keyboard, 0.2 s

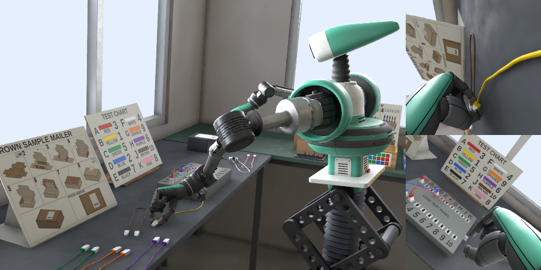R 164 432 2086, -5 99 -13, -99 -3 15, 9, tips 16 30 124, 15 64 125, 7 44 74, -10 40 66, -22 40 60. L -111 621 1543, -28 64 -72, 95 6 -31, 3, tips 14 -34 124, 16 -60 125, 6 -44 66, -10 -41 59, -22 -41 53. Base. Camera 635, 1 21 98, 100 -6 0

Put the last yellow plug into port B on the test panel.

L> r10 x3
